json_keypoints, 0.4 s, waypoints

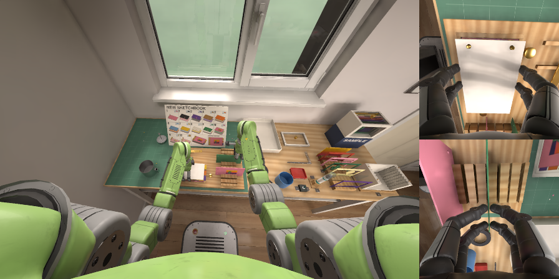R 532 -155 124, 0 0 -100, 100 -1 0, 3, tips 19 -9 146, 18 9 146, -18 8 147, -18 -9 146. L 446 152 56, 0 0 -100, 100 -1 0, 102, tips 18 60 147, 18 -59 146, -18 -59 146, -18 59 146. Base. Head 2 55. Camera 106 3 885, 58 2 -82, 4 -100 0
{"right": {"points": [531.7, -154.6, 243.8, 520.2, -154.7, 123.8, 542.9, -154.8, 123.8], "thumb": [18.5, -9.3, 146.3], "index": [18.4, 9.4, 146.5], "middle": [-18.4, 8.4, 146.7], "ring": [-18.4, -9.4, 146.5]}, "left": {"points": [445.4, 152.0, 175.6, 507.1, 151.9, 55.9, 384.9, 152.5, 55.3], "thumb": [18.4, 59.7, 147.0], "index": [18.4, -58.5, 146.5], "middle": [-18.4, -58.7, 146.4], "ring": [-18.4, 59.1, 146.4]}, "base": [0.0, 0.0, 0.000], "head": [0.042, 0.954]}

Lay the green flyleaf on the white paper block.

{"right": {"points": [531.0, -154.7, 244.7, 520.9, -154.7, 124.8, 540.9, -154.8, 124.7], "thumb": [18.5, 3.7, 140.3], "index": [18.4, -9.3, 137.1], "middle": [-18.4, -11.0, 136.4], "ring": [-18.4, 9.0, 137.1]}, "left": {"points": [445.3, 152.0, 174.1, 508.9, 151.9, 54.5, 383.2, 152.6, 53.7], "thumb": [18.4, 60.9, 146.9], "index": [18.4, -60.6, 146.3], "middle": [-18.4, -59.8, 146.4], "ring": [-18.4, 61.5, 146.2]}, "base": [0.0, 0.1, 0.000]}
